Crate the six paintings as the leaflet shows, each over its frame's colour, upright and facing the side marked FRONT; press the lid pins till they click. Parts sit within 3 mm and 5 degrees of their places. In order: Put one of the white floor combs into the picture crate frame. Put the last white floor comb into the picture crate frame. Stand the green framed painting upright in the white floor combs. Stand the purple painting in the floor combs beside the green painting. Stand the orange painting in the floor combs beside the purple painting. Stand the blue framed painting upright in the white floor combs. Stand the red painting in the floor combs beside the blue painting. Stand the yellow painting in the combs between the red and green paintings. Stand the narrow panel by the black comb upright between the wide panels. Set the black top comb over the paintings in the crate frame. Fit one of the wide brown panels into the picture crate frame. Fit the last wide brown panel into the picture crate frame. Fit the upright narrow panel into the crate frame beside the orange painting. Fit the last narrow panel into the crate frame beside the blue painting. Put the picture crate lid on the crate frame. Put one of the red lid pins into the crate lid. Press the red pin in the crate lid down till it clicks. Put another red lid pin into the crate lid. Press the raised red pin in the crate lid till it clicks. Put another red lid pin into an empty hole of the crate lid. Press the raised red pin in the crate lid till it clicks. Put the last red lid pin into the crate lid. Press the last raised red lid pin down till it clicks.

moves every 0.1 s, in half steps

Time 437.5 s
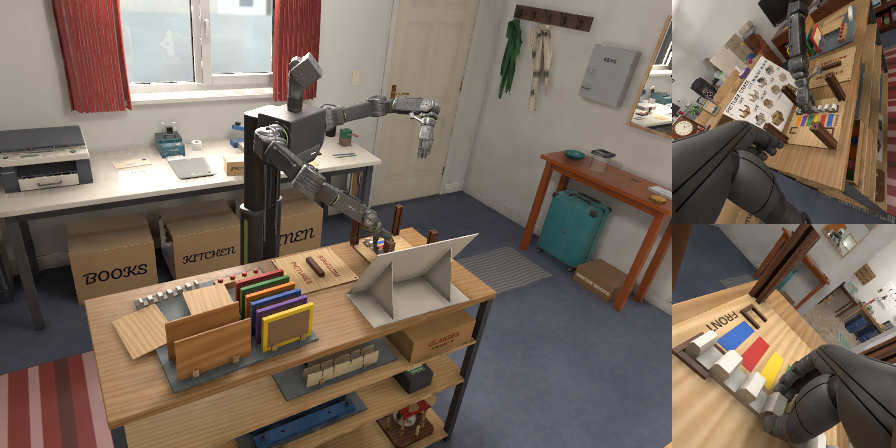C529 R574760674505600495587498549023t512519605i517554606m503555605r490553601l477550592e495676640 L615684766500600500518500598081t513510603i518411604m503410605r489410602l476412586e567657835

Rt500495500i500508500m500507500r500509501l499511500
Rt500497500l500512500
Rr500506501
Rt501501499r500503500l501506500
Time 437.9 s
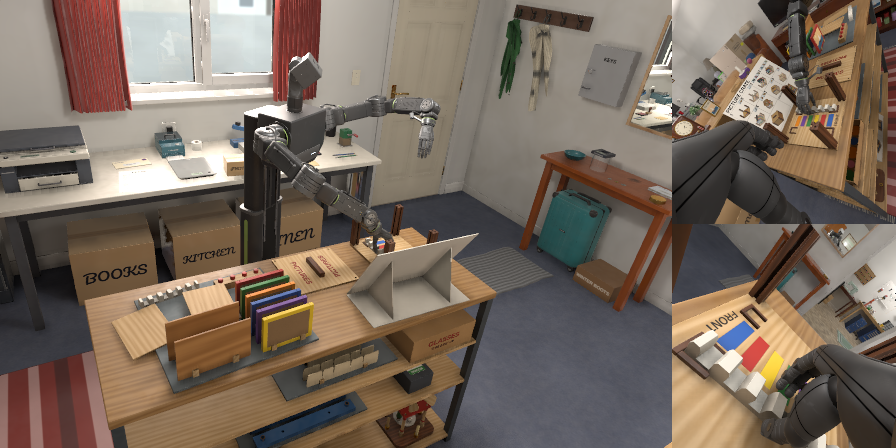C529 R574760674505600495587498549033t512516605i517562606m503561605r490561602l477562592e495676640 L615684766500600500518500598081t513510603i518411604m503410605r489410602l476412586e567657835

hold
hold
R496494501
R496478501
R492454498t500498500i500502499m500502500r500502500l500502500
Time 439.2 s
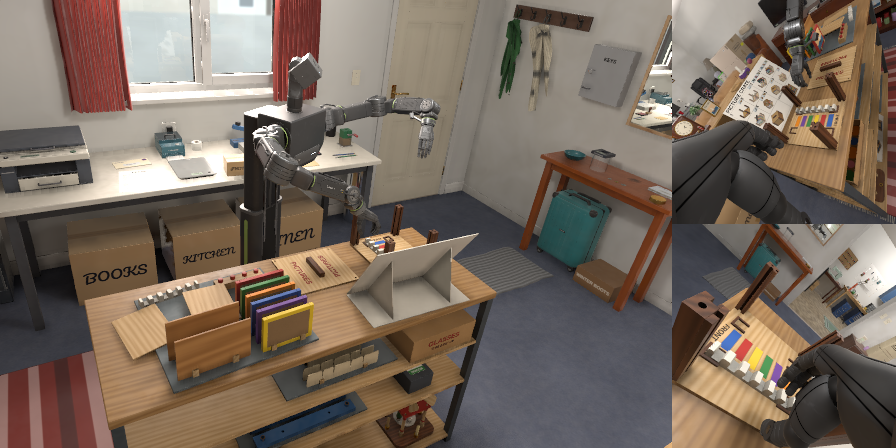C529 R553734664503600495594499535036t513515604i517564605m503564605r490564602l477566592e469661627 L615684766500600500518500598081t513510603i518411604m503410605r489410602l476412586e567657835

R369462438501528502500e339494481
R369466438501528502500e336504495
R367470439503528501500e329520509
R367476439501528502500e327532524
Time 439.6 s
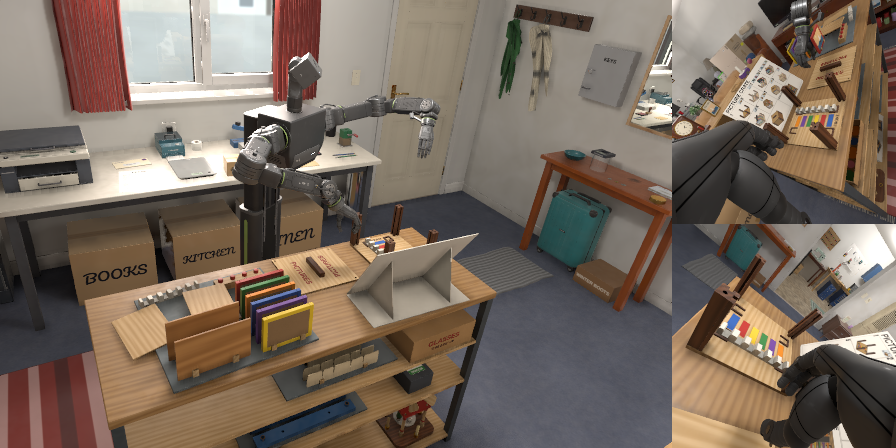C529 R533728654503600495598498520036t513515604i517564605m503564605r490564602l477566592e443661625 L615684766500600500518500598081t513510603i518411604m503410605r489410602l476412586e567657835

R365478435501528502500
R365482435501528502500
R365484435502528503500
R365486435502528503500
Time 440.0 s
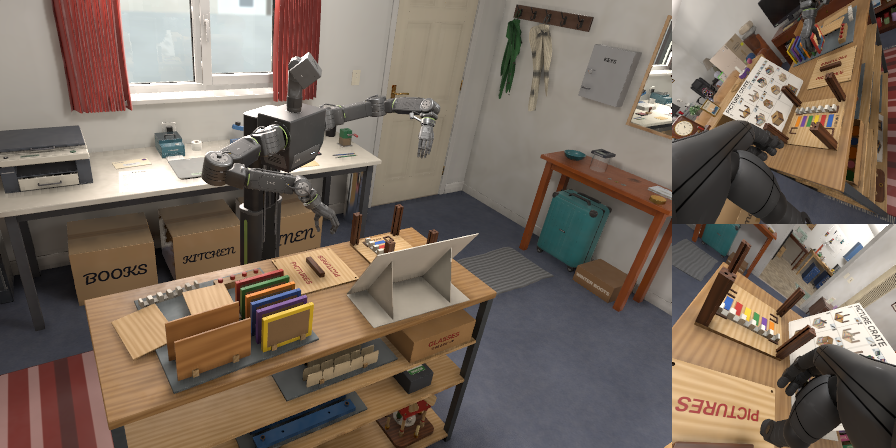C529 R512724644502600496600498505036t513515604i517564605m503564605r490564602l477566592e415669634 L615684766500600500518500598081t513510603i518411604m503410605r489410602l476412586e567657835

R365488435502530503500
R364490434501530502500
R362494435501530502500e392538613
R362496435501528502500e408532612
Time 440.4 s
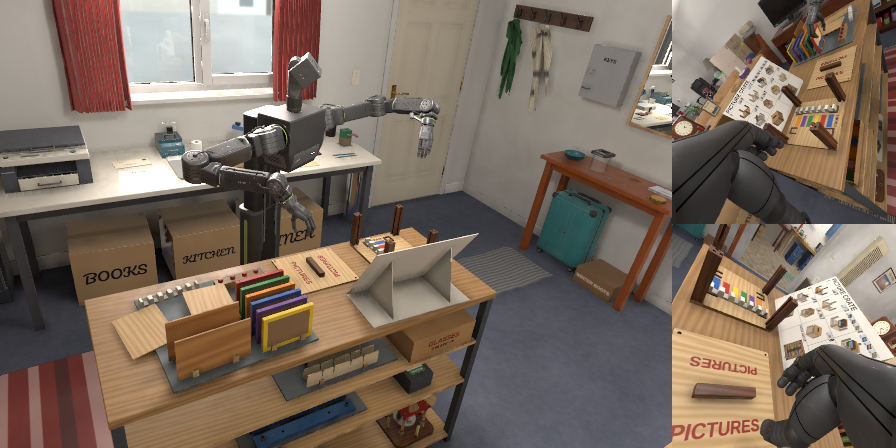C529 R491722634501600497599499488036t513515604i517564605m503564605r490564602l477566592e394676650 L615684766500600500518500598081t513510603i518411604m503410605r489410602l476412586e567657835

R362500435501528502500e425528609
R362504435501528502500e440522601
R363508432501530502500e450514592
R361512433501530502500e463512582
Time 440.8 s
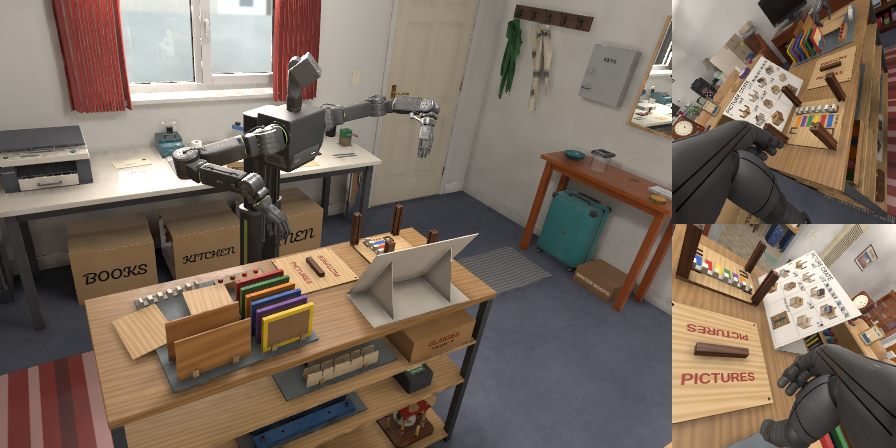C529 R470722623500600497596499473036t513515604i517564605m503564605r490564602l477566592e383680667 L615684766500600500518500598081t513510603i518411604m503410605r489410602l476412586e567657835

R361514433501530502500e470508572
R361516433501530502500e477510563
R362516435501530502500e483508551
R362520435501530502500e489510541
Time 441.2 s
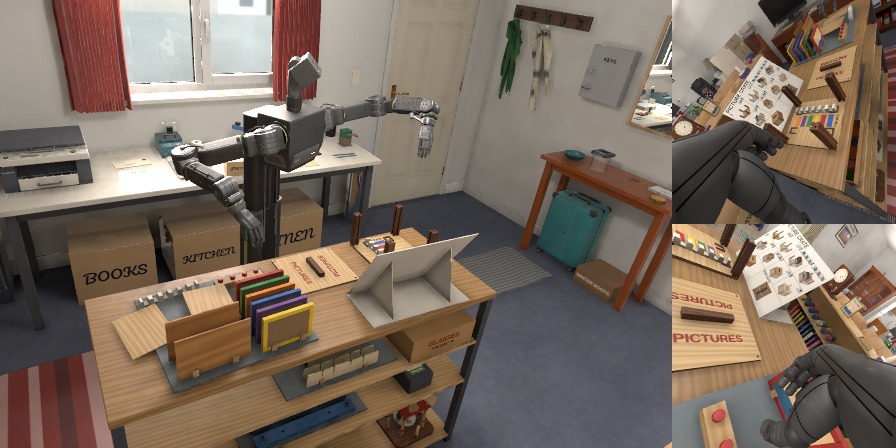C529 R448724613500600498591499458036t513515604i517564605m503564605r490564602l477566592e379682678 L615684766500600500518500598081t513510603i518411604m503410605r489410602l476412586e567657835

R362522435501530502500
R364524434501528502500
R364526434500528500500
R364530434500528500500
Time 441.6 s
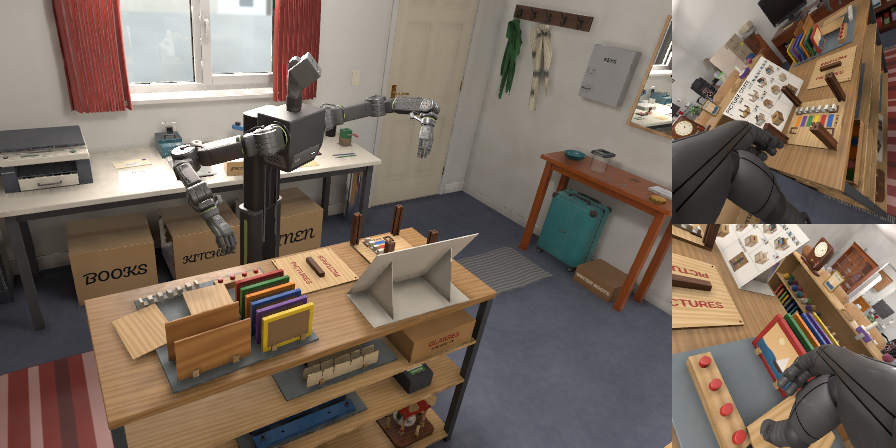C529 R427727602500600500583500445036t513515604i517564605m503564605r490564602l477566592e378683682 L615684766500600500518500598081t513510603i518411604m503410605r489410602l476412586e567657835

R365532435498530501500
R366538437499530503500e510516482
R367544436499528503500e513514472
R372554440501528502500e518520462
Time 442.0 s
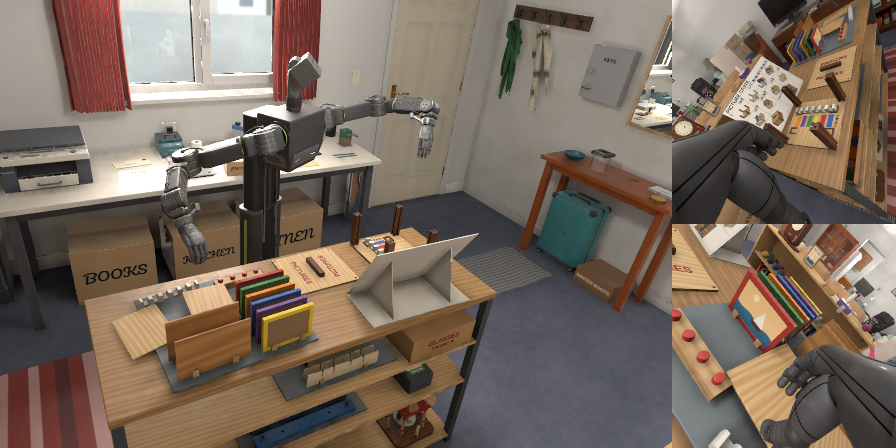C529 R406732592500600500574500432036t513515604i517564605m503564605r490564602l477566592e379686679 L615684766500600500518500598081t513510603i518411604m503410605r489410602l476412586e567657835

R379566443501526502500
R397578452501522502500
R421588463498518501500
R446586476
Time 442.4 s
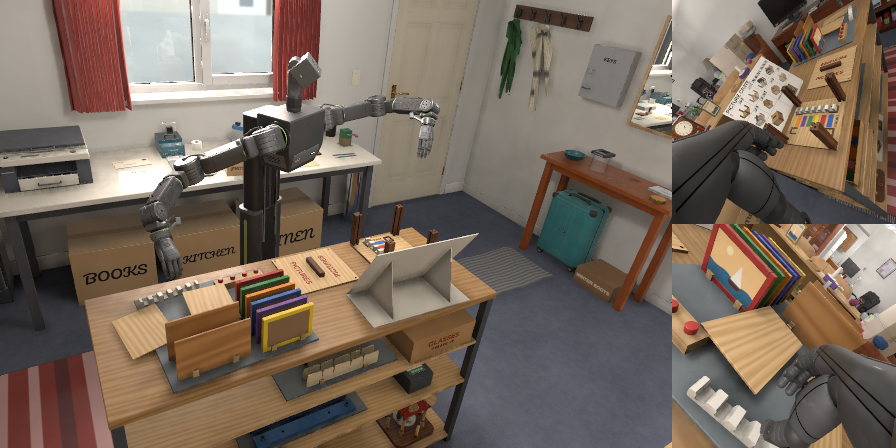C529 R390744584501600501565500424036t513515604i517564605m503564605r490564602l477566592e384691672 L615684766500600500518500598081t513510603i518411604m503410605r489410602l476412586e567657835

R468576487
R484556494499504503500
R494534499
hold
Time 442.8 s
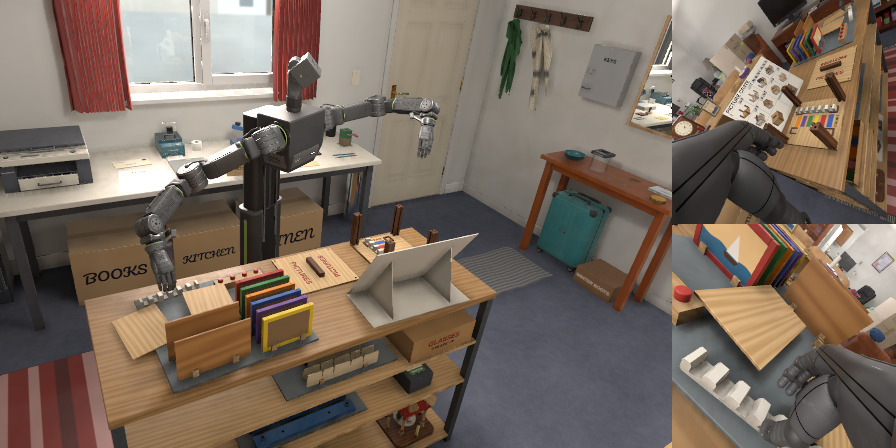C529 R386753582500600500562500422036t513515604i517564605m503564605r490564602l477566592e387695668 L615684766500600500518500598081t513510603i518411604m503410605r489410602l476412586e567657835

hold
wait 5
R497502502
hold
hold
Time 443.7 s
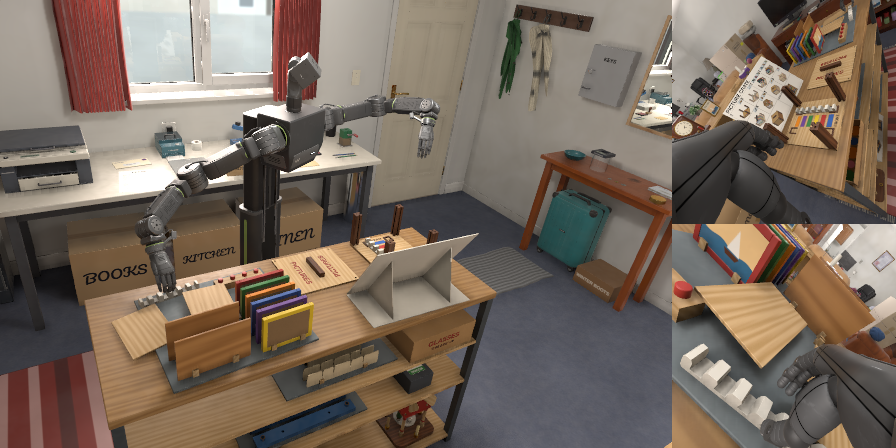C529 R386754582500600500562501422036t513515604i517564605m503564605r490564602l477566592e387695668 L615684766500600500518500598081t513510603i518411604m503410605r489410602l476412586e567657835

hold
R501512502
R504524502
R504534502
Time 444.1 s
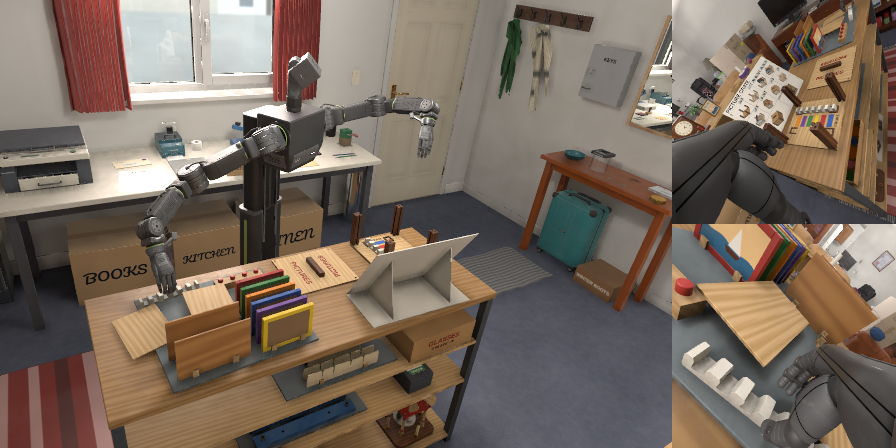C529 R386756583500600500562501422036t513515604i517564605m503564605r490564602l477566592e388696668 L615684766500600500518500598081t513510603i518411604m503410605r489410602l476412586e567657835

R501538502499498498500
R501536502
R500530500
R498520501
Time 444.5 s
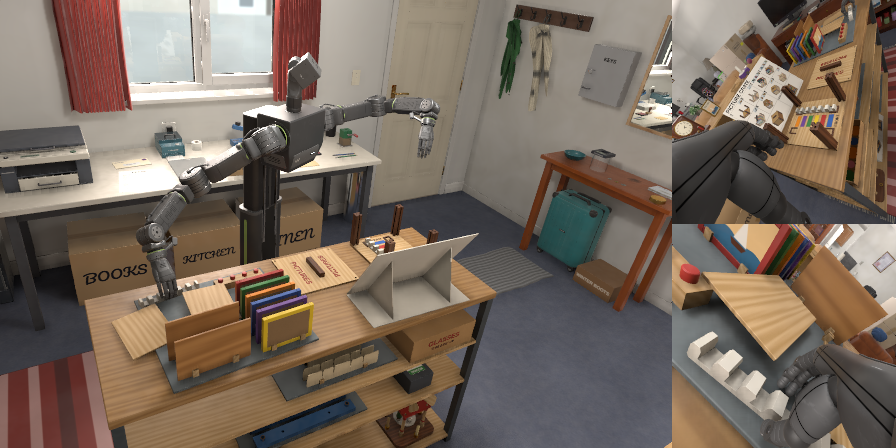C529 R387761583500600500563500422036t513515604i517564605m503564605r490564602l477566592e390699667 L615684766500600500518500598081t513510603i518411604m503410605r489410602l476412586e567657835

hold
hold
Rt500502500i500498500m500497500r500497500l500498500
Rt500505500i500496500m500495500r500495500l500496500
Rm500495500r500495500
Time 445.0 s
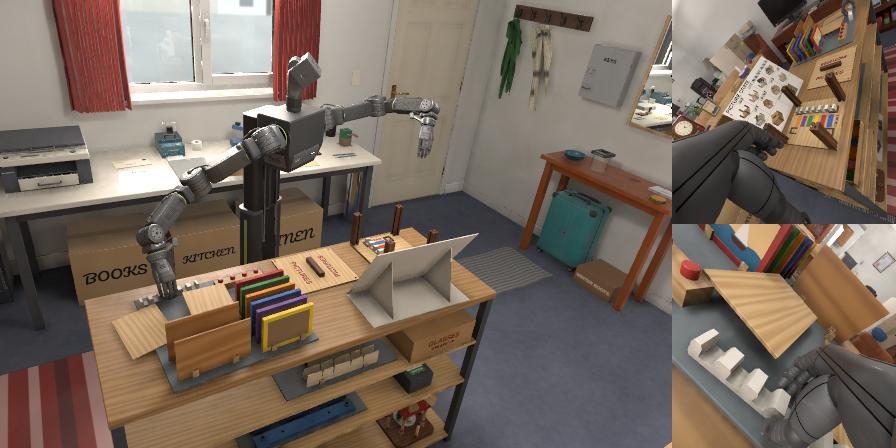C529 R386762583500600500563500422032t513517604i517562605m503561605r490561602l477564592e390699667 L615684766500600500518500598081t513510603i518411604m503410605r489410602l476412586e567657835

Ri500496500m500495500r500495500l500496500
Rt500503500i500496500m500495500r500495500l500496500
Rm500495500r500495500l500496500
Rt500503500i500496500m500495500r500495500l500495500
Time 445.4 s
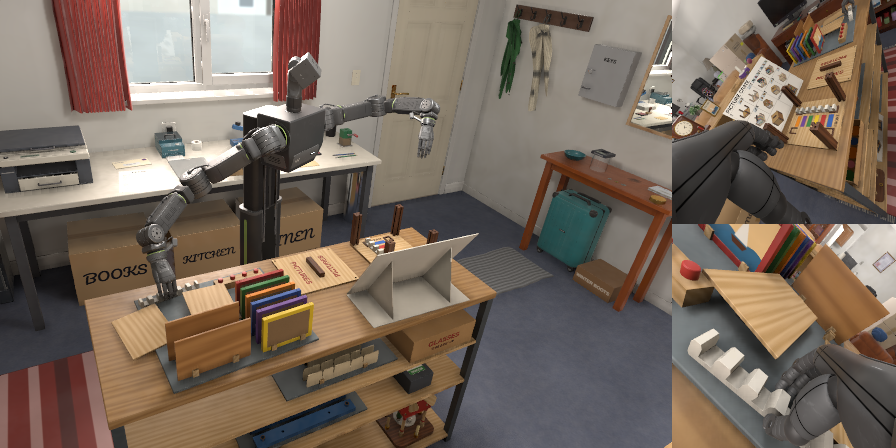C529 R386762583500600500563500422022t513521604i517557605m503555605r490555602l477559592e390699667 L615684766500600500518500598081t513510603i518411604m503410605r489410602l476412586e567657835

Rt500503500i500496500m500495500r500495500l500495500
Rt500498501m500499500r500495500l500494500
R498504501t500498500i500496500m500501499r500499500l500494500
Ri500496500r500501500l500494500
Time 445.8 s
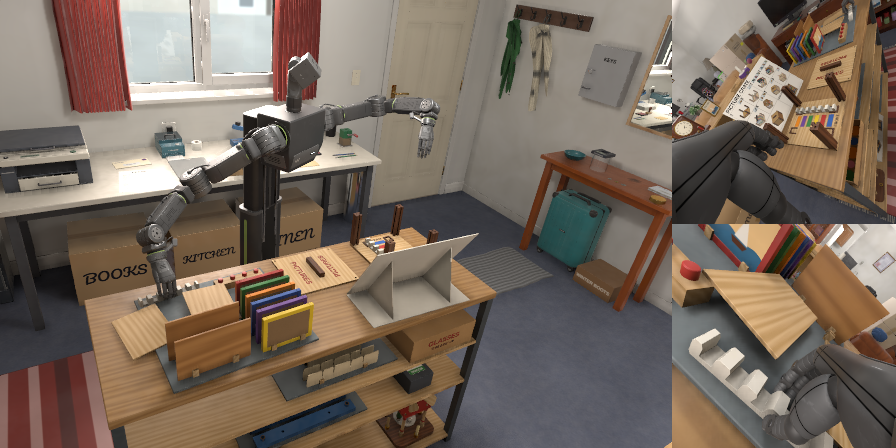C529 R386762583500600500563500422021t513519605i517553605m503553605r490551602l477553592e390699667 L615684766500600500518500598081t513510603i518411604m503410605r489410602l476412586e567657835

Rm500501500l500494500
Rt500505499i501500500m500499500r500499500l500499500
Rt501512498i500498499m500497500r500498499
Rt501517496i500495498m500496499l501502500
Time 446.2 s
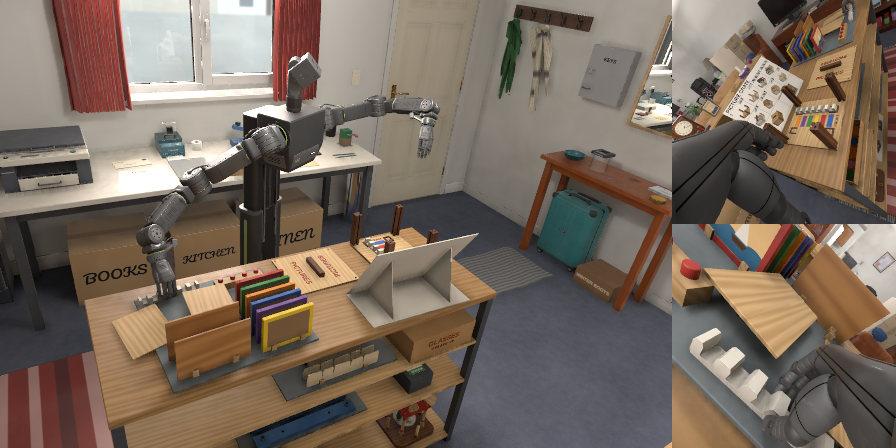C529 R386762583500600500563500422019t513521604i518553605m503553605r490551602l476550592e390699667 L615684766500600500518500598081t513510603i518411604m503410605r489410602l476412586e567657835

Rt501516496i499493497r500498499
Ri500491497m500496498l501498499
Ri500490497l500498499
Rm501495498
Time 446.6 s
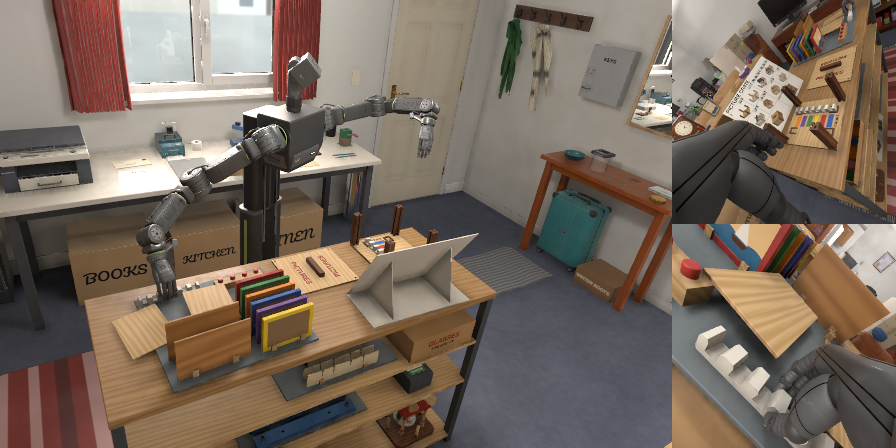C529 R386762583500600500563500422017t514523604i518553605m503552605r489551602l477549592e390699667 L615684766500600500518500598081t513510603i518411604m503410605r489410602l476412586e567657835

Rt500515496m501496499
hold
hold
R498486501
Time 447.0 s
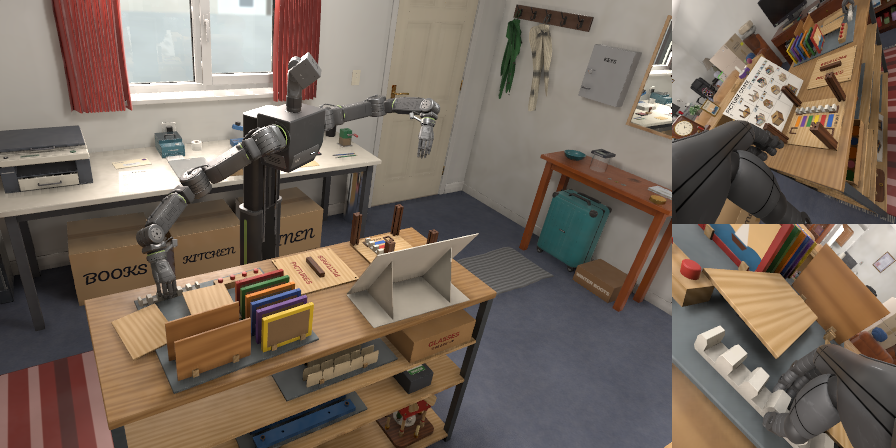C529 R386762583500600500563500422017t514522604i518553605m504552605r489550602l477549591e390699667 L615684766500600500518500598081t513510603i518411604m503410605r489410602l476412586e567657835

R501466502
R509438506500498500500
R520416513500496500500
R542404525500492500500
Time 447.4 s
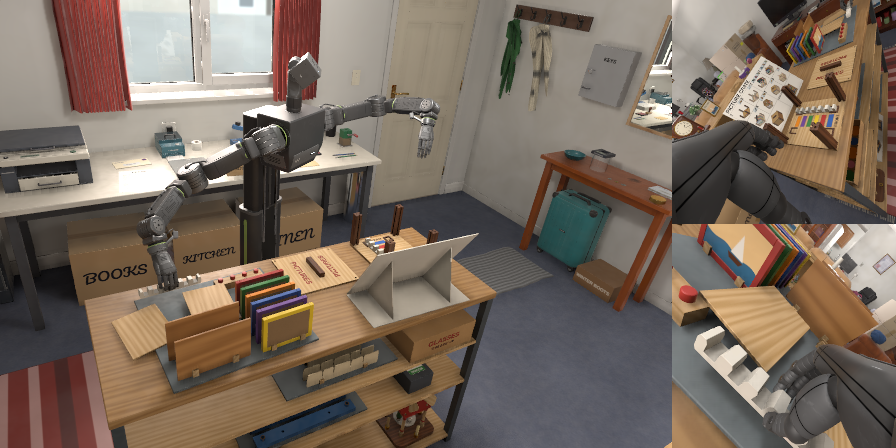C529 R388752583500600500564500423017t514522604i518552605m504552605r489550602l477549591e387696670 L615684766500600500518500598081t513510603i518411604m503410605r489410602l476412586e567657835

R566402536500486500500t499515496i499491497l501500500
R588412547500482500500
R605424555500478500500
R617438562502476499500
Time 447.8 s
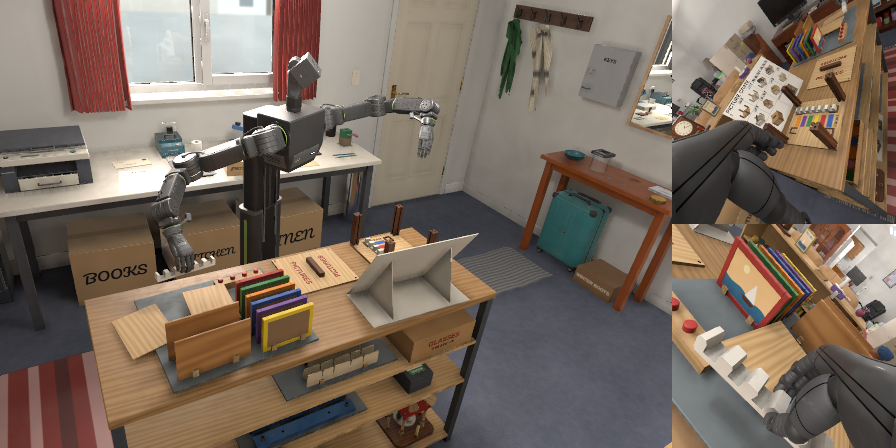C529 R402738590499600500571500429017t513522604i517553605m504552605r489551602l478550592e381689677 L615684766500600500518500598081t513510603i518411604m503410605r489410602l476412586e567657835

R624448565502474499500
R627456567501472497500
R630462568501472497500
R631466570501472497500
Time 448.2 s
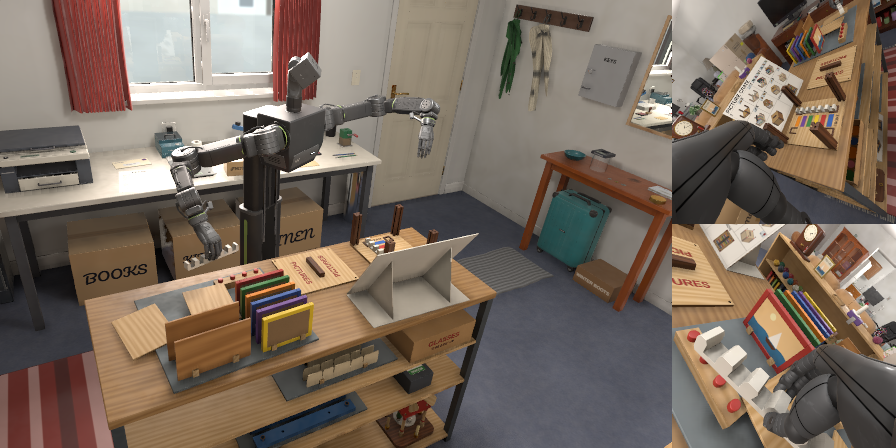C529 R423731600499600500580500440017t513522604i517553605m504552605r489551602l478550592e378685682 L615684766500600500518500598081t513510603i518411604m503410605r489410602l476412586e567657835

R631470570502472499500
R631474570502472499500e502486482
R633476568502472499500e506490472
R633478568501472497500e511492462
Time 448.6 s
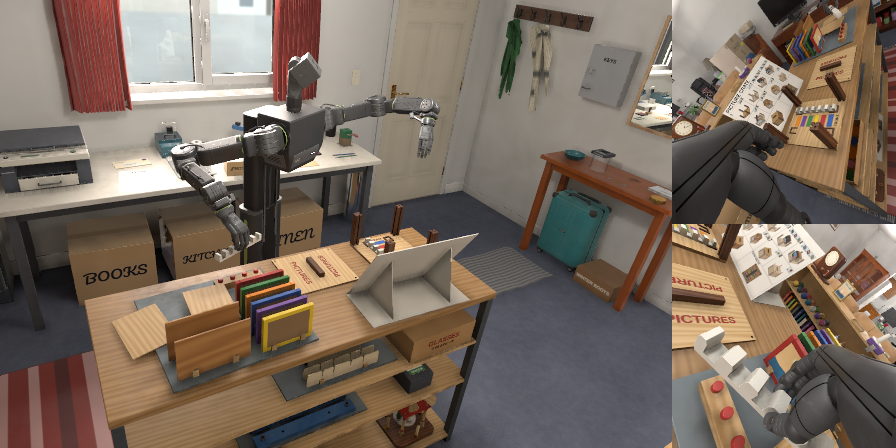C529 R444726611499600500588501453017t513522604i517553605m504552605r489551602l478550592e378682680 L615684766500600500518500598081t513510603i518411604m503410605r489410602l476412586e567657835

R633482568501472497500e514490452
R633484568501472497500e523492440
R633486568502470499500e530488425
R633486568502470499500l500501500e540488414
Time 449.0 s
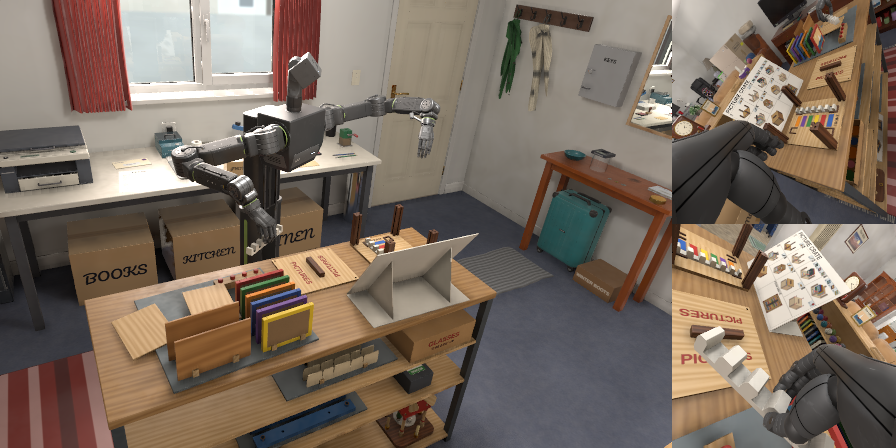C529 R465723622499600500594501467017t513522604i517553605m504552605r489551602l478550592e381680671 L615684766500600500518500598081t513510603i518411604m503410605r489410602l476412586e567657835

R634488570502472499500e552486404
R634490570501472497500
R634492570501472497500
R634494570501472497500
